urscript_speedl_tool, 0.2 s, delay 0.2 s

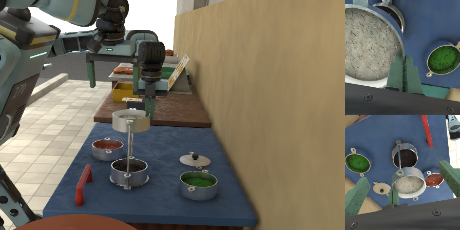R -149 176 963, 3 97 24, -99 0 13, 110. L -57 306 1140, 1 100 1, 100 -1 3, 3. Base. Camera 540, 2 25 97, 100 -6 0

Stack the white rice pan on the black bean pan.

speedl(in_tool([0.000, 0.000, 0.000, 0.00, 0.00, 0.00]), a=5) # right
rq_move(0) # right
speedl(in_tool([-0.002, 0.002, 0.037, 0.00, 0.00, 0.00]), a=5) # left
rq_move(254) # left
set_base([0.000, 0.000, 0.00])
